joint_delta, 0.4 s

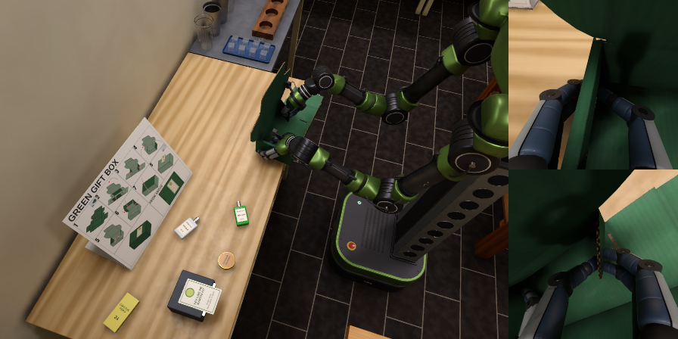R joints -13 16 104 22 -72 136, 636 -68 907, 32 -1 -95, -57 -80 -18, 0, tips 0 5 142, 12 20 144, -12 20 145. L joints -5 10 101 35 -69 74, 676 123 882, 73 6 -68, -2 -99 -10, 3, tips 0 12 142, 12 -8 147, -12 -9 147. Torso joints 577. Base. Camera 492 935 2089, 14 -51 -85, -95 -30 3

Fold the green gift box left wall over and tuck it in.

R502499495505505496500t500516490i500488497m500485495 L506499497520496488505t500503500i500497500m500497500 B500500500
